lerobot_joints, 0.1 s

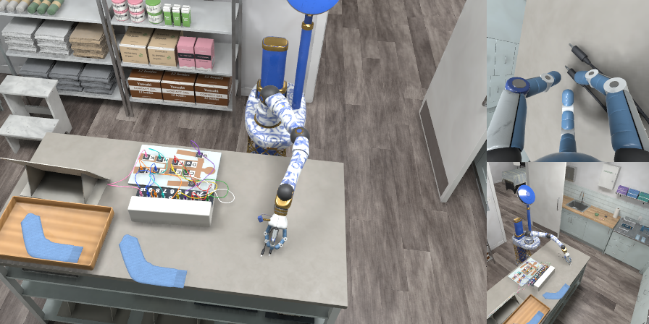R joints -36 87 -79 52 86 39 173, 848 86 35, 69 -13 -71, -70 14 -70, 24, tips 0 -20 146, 17 10 146, -17 10 146. Torso joints 525. Base. Camera 1854 46 1796, -64 -6 -76, -12 99 1
{"j1.pos": -35.9, "j2.pos": 86.9, "j3.pos": -78.9, "j4.pos": 52.0, "j5.pos": 86.2, "j6.pos": 38.6, "j7.pos": 172.7, "grip.pos": 17, "thumb_x.pos": 0.0, "thumb_y.pos": -19.9, "thumb_z.pos": 146.4, "index_x.pos": 17.1, "index_y.pos": 9.5, "index_z.pos": 146.3, "middle_x.pos": -17.2, "middle_y.pos": 10.0, "middle_z.pos": 146.4, "t1.pos": 524.8, "forward.pos": 0.0, "left.pos": 0.0, "turn_left.pos": 0.0}

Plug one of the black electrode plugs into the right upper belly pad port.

{"j1.pos": -36.2, "j2.pos": 86.4, "j3.pos": -81.7, "j4.pos": 52.1, "j5.pos": 87.4, "j6.pos": 41.1, "j7.pos": 172.9, "grip.pos": 16, "thumb_x.pos": 0.0, "thumb_y.pos": -20.0, "thumb_z.pos": 146.4, "index_x.pos": 16.9, "index_y.pos": 9.5, "index_z.pos": 146.4, "middle_x.pos": -16.6, "middle_y.pos": 10.0, "middle_z.pos": 146.3, "t1.pos": 506.7, "forward.pos": 0.0, "left.pos": 0.2, "turn_left.pos": 0.0}
